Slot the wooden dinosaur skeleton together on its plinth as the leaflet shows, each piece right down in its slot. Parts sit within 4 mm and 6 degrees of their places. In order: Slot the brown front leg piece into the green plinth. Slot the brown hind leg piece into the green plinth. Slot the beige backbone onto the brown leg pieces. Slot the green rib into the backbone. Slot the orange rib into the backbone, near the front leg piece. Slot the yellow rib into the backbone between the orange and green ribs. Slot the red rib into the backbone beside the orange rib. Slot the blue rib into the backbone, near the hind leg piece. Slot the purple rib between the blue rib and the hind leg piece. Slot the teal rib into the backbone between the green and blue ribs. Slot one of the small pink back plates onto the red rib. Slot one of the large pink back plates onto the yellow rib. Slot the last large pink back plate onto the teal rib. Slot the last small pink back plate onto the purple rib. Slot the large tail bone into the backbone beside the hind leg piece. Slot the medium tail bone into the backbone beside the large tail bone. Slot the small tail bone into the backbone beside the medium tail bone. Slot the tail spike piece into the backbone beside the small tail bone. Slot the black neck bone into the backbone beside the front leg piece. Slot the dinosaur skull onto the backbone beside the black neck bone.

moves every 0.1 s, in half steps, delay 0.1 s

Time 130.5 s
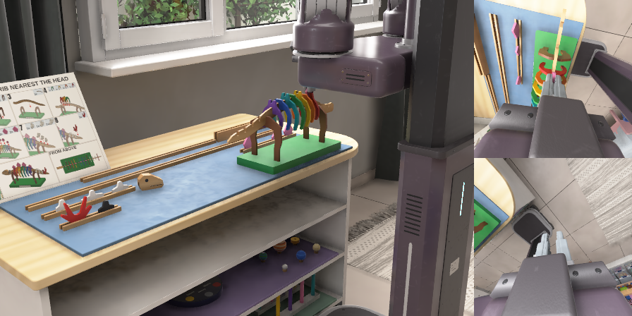C518 R637571702500600500595500532017e620457666 L549588676501600502573500431005e547476633

hold
hold
hold
hold
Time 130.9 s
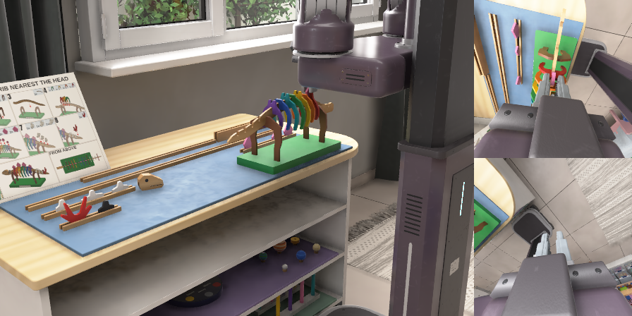C518 R637571702500600500595500532017e620457666 L549588676501600502573500431016e547476633

hold
L499496498
L499480498
L496464498
L484464496
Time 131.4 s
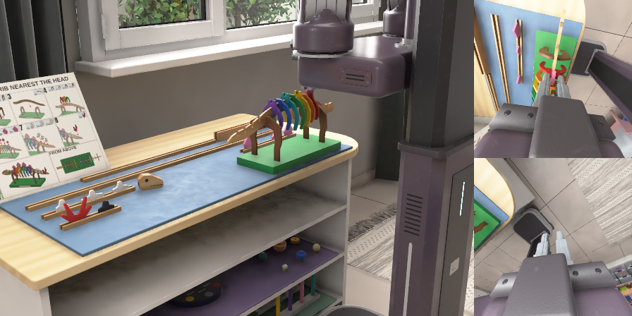C518 R637571702500600500595500532017e620457666 L549586676501600502573500431016e547475632

L466474497
L438498498
L412522497
L400540497498498501500
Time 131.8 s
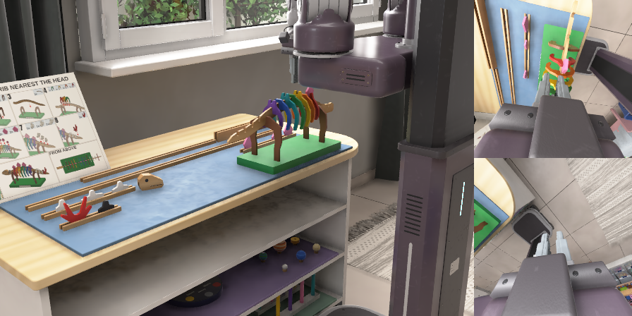C518 R637571702500600500595500532017e620457666 L539583676501600502573500431016e543472630

L396554497499498503500
L399568495
L408576494
L422578495
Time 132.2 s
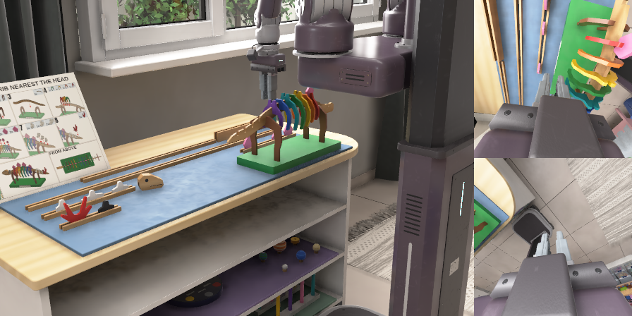C518 R637571702500600500595500532017e620457666 L517596675501600501573500432016e529482634

L437580496
L458572497
L477558497
L489540497
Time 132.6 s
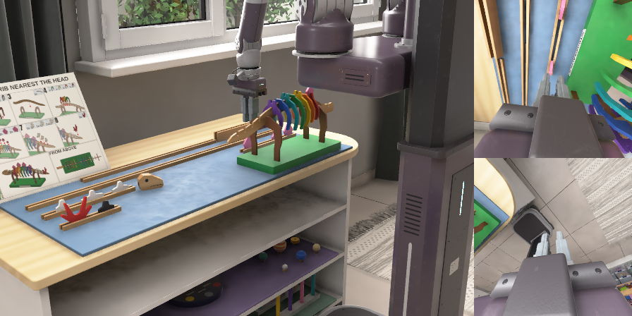C518 R637571702500600500595500532017e620457666 L505613675501600500573500432016e519497638

L496526498
L499512498501500502500
hold
hold
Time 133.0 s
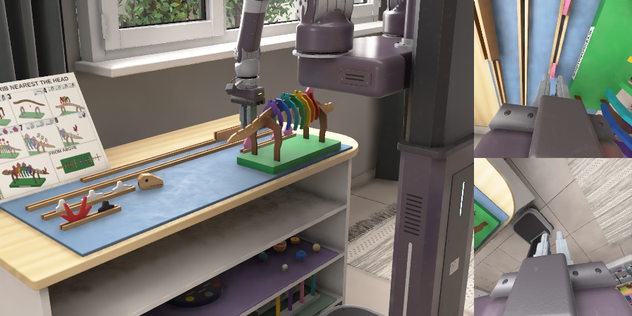C518 R637571702500600500595500532017e620457666 L504618675500600501573500432016e518502640

hold
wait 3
L501514497
L501528497
L499534498
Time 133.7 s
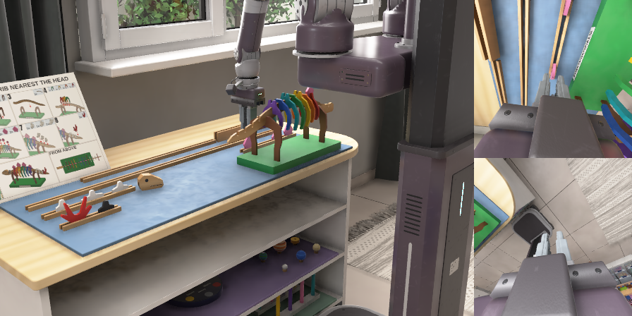C518 R637571702500600500595500532017e620457666 L504619675500600501573501432016e518503640

L499530498
L501522497
L501512497
L501504497
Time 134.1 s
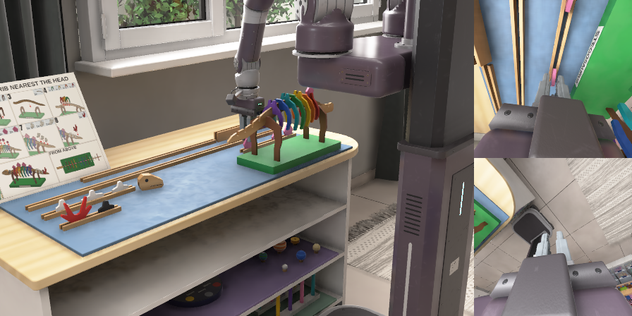C518 R637571702500600500595500532017e620457666 L504626675500600501573500432016e517509641

hold
hold
hold
L499498498500500500484
hold
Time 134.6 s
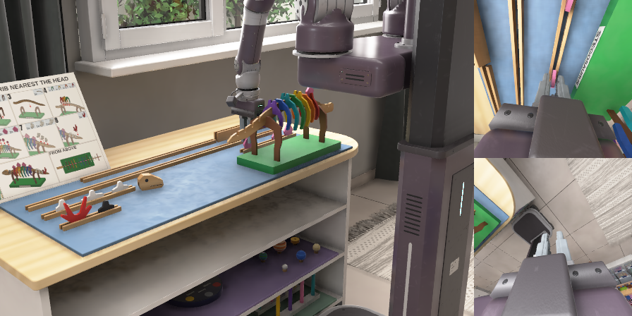C518 R637571702500600500595500532017e620457666 L504626675500600501573501432016e517510641

hold
hold
hold
hold
L501478497
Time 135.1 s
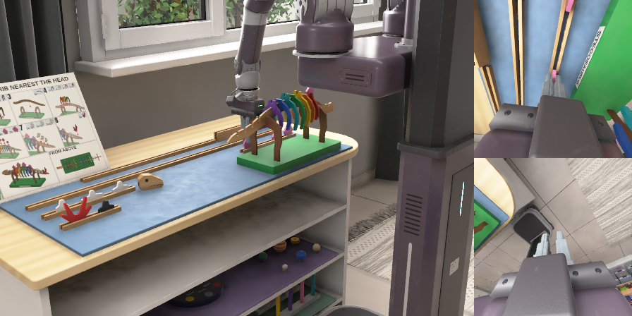C518 R637571702500600500595500532017e620457666 L504626675500600501573501432005e517510641

L503454498
L514428496
L525410492
L541400487
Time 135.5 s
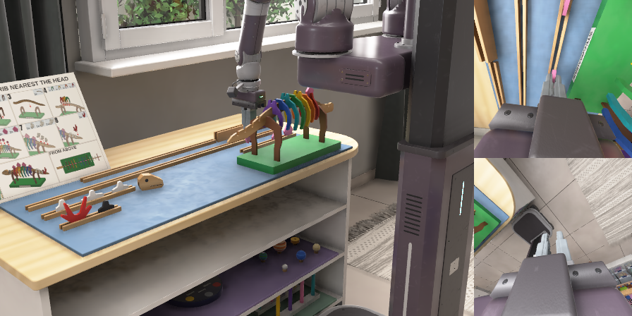C518 R637571702500600500595500532017e620457666 L505617675500600501573501432005e519501640

L554398484
L561398482
L568402480
L571410478
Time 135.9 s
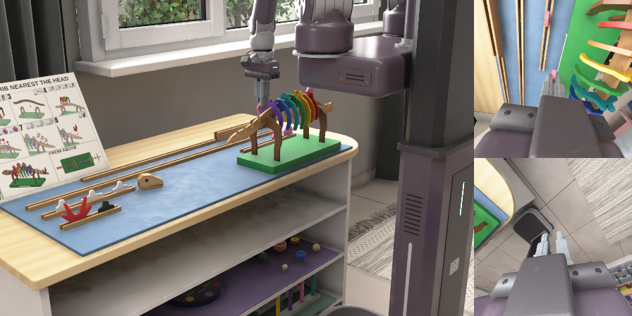C518 R637571702500600500595500532017e620457666 L516595672499600502573502432005e528481633

L572418480496500498500
L568434480
L561452482
L549476485
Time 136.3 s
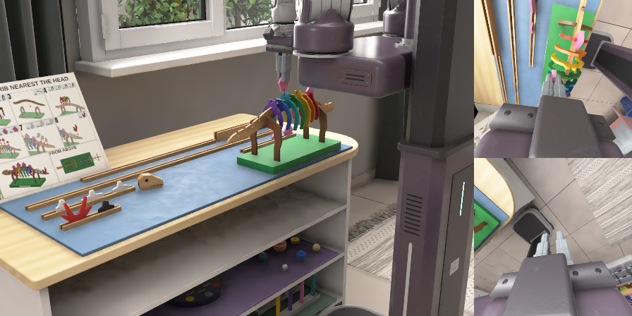C518 R637571702500600500595500532017e620457666 L531578668499600501573501432005e538467624

L537498487
L521512492
L508516498
hold
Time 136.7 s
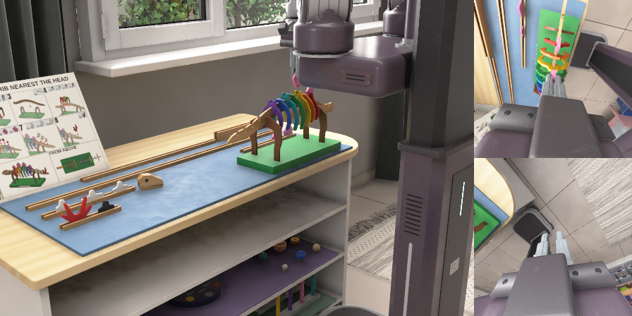C518 R637571702500600500595500532017e620457666 L540576666500600500573500432005e542465622

L499502498
hold
hold
L499498498
hold
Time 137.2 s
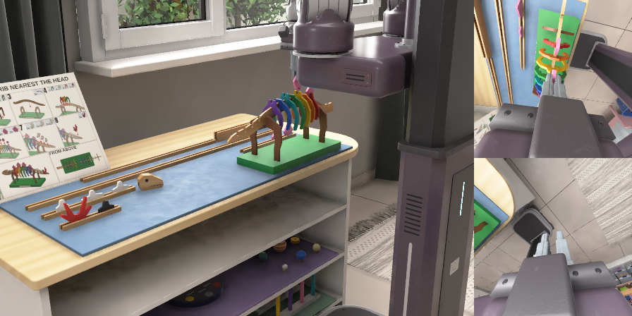C518 R637571702500600500595500532017e620457666 L540578666500600500573500432005e542466623

hold
L499500498498502501500
L499502498499502503500
L499504498
L499506498
L499508498
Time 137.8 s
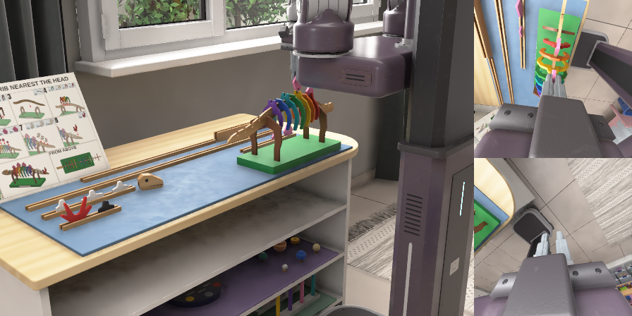C518 R637571702500600500595500532017e620457666 L540578666499600500573501431005e543466624

L499510498
L498510497
L498508497
L501508497
